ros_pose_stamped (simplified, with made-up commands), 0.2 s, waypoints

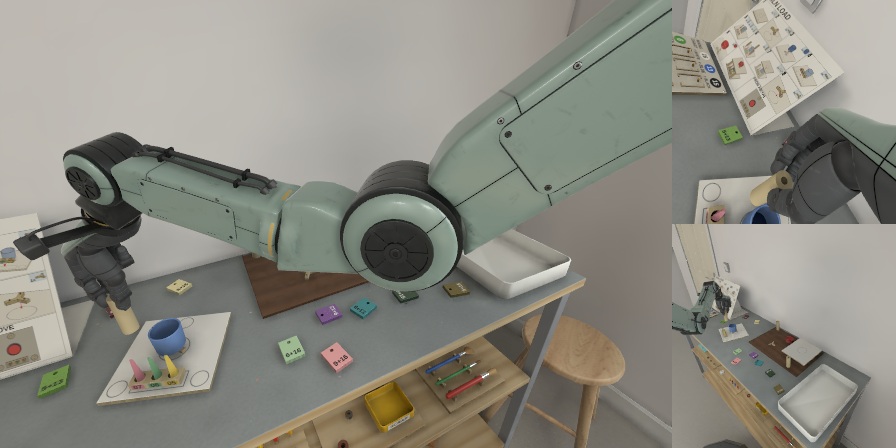R 595 558 176, 0 0 -100, 82 58 0, 17, tips 19 37 148, 31 72 150, 8 74 150, -14 52 67. Base. Camera 77 376 500, 81 -36 -46, -43 -90 -5
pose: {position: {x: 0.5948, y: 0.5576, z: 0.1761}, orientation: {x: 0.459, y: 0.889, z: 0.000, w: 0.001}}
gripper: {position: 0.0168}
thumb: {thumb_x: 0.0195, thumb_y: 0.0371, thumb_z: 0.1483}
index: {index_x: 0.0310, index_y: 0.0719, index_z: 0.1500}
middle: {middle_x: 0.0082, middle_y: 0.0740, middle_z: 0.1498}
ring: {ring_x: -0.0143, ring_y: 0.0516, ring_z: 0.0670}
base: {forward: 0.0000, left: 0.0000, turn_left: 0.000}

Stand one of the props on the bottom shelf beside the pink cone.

pose: {position: {x: 0.5672, y: 0.5929, z: 0.1661}, orientation: {x: 0.431, y: 0.902, z: 0.000, w: 0.001}}
gripper: {position: 0.0021}
thumb: {thumb_x: 0.0205, thumb_y: 0.0462, thumb_z: 0.1462}
index: {index_x: 0.0301, index_y: 0.0674, index_z: 0.1487}
middle: {middle_x: 0.0078, middle_y: 0.0694, middle_z: 0.1484}
ring: {ring_x: -0.0143, ring_y: 0.0516, ring_z: 0.0669}
